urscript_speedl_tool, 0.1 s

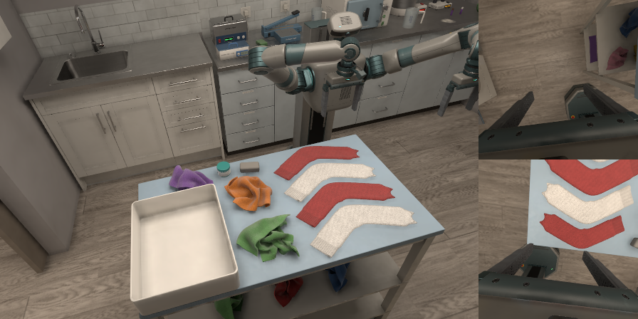R 365 719 1097, -1 100 0, -97 -1 -24, 128. L 874 774 1127, -1 100 0, -97 -1 -24, 128. Base. Camera 1761, -5 66 75, 100 7 0

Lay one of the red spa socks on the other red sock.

speedl(in_tool([0.001, 0.008, 0.002, 0.00, 0.00, 0.00]), a=5) # right
rq_move(0) # right
speedl(in_tool([0.001, 0.008, -0.002, 0.00, 0.00, 0.00]), a=5) # left
rq_move(0) # left
set_base([0.051, -0.204, -0.01])
